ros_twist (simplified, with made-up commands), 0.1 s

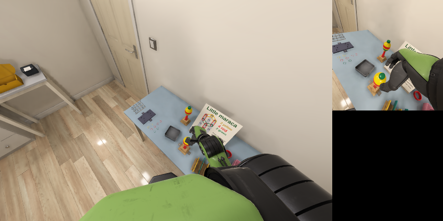R 323 -206 258, 7 22 -97, 86 -51 -5, 60, tips 15 9 124, 24 84 125, 6 84 125, -10 40 66. Base. Head -12 55. Camera 121 -16 870, 56 -12 -82, -21 -98 0

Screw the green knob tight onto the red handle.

twist: {linear: {x: 0.002, y: 0.000, z: 0.091}, angular: {x: 0.00, y: 0.00, z: 0.00}}
gripper: {position: 0.060}
thumb: {thumb_x: 0.000, thumb_y: 0.000, thumb_z: 0.000}
index: {index_x: 0.000, index_y: 0.000, index_z: 0.000}
middle: {middle_x: 0.000, middle_y: 0.000, middle_z: 0.000}
ring: {ring_x: 0.000, ring_y: 0.000, ring_z: 0.000}
cmd_vel: {linear: {x: 0.000, y: 0.000}, angular: {z: 0.00}}
head: {pan: 0.00, tilt: 0.00}
